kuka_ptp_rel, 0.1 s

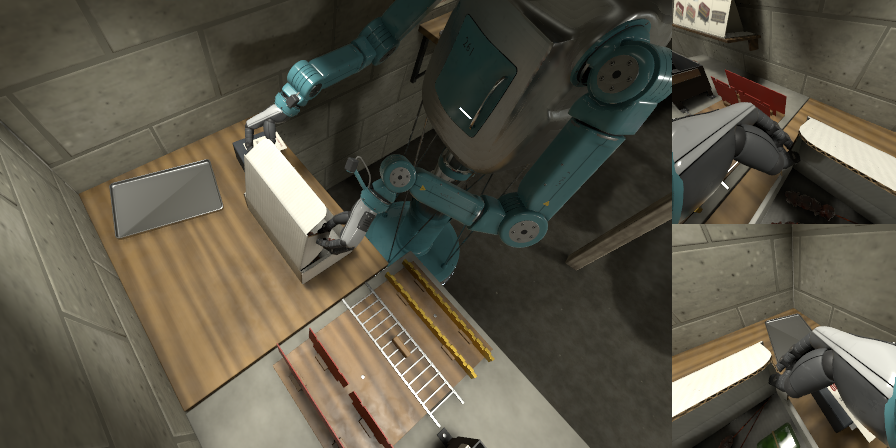R joints 36 10 -34 77 10 -55 84, 614 -72 201, 27 63 -73, 83 -54 -15, 2, tips 19 39 124, 20 59 126, 4 53 124. L joints 19 18 -33 104 -14 -80 121, 531 192 199, 59 -35 -73, -36 -92 15, 3, tips 19 -36 124, 21 -56 126, 4 -51 125. Torso joints 444. Base. Camera 665 520 899, -22 -44 -87, -94 33 6

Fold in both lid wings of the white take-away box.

R: PTP_REL {A1 -2.15, A2 1.27, A3 0.03, A4 1.54, A5 0.56, A6 2.38, A7 0.46}
R: GRIP(0.0)
R: SET_thumb({thumb_x 0.0, thumb_y 1.6, thumb_z -1.0})
R: SET_index({index_x 0.3, index_y 1.2, index_z 0.6})
L: PTP_REL {A1 -2.42, A2 0.49, A3 -0.55, A4 0.80, A5 -2.43, A6 2.55, A7 2.24}
L: GRIP(0.0)
